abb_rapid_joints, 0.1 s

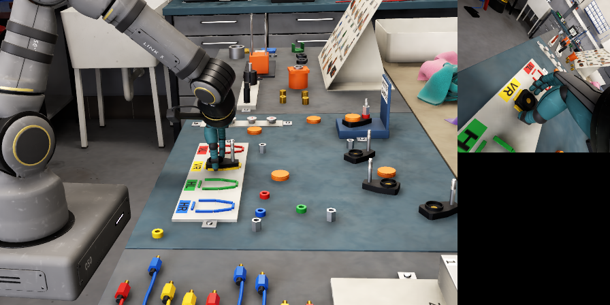R joints -58 14 -35 122 61 50 -112, 342 250 21, 0 0 -100, -7 100 0, 46, tips 13 9 104, 21 68 105, 6 69 105. Torso joints 489. Base. Camera 557 -836 469, -16 92 -37, 99 16 -4
MoveAbsJ [-58.1,14.1,-34.8,121.8,60.7,50.3,-111.7], vmax, fine, tool0;
g_MoveTo 46.4;
Set_thumb [12.6,9.3,103.9];
Set_index [20.5,67.9,105.0];
Set_middle [5.6,68.8,104.8];
Set_torso [488.7];
Set_base [0.0,0.0,0.0];

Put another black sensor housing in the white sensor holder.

MoveAbsJ [-58.6,12.8,-35.2,121.4,58.9,50.7,-109.8], vmax, fine, tool0;
g_MoveTo 46.2;
Set_thumb [12.7,9.4,104.0];
Set_index [20.5,67.7,105.0];
Set_middle [5.6,68.5,104.7];
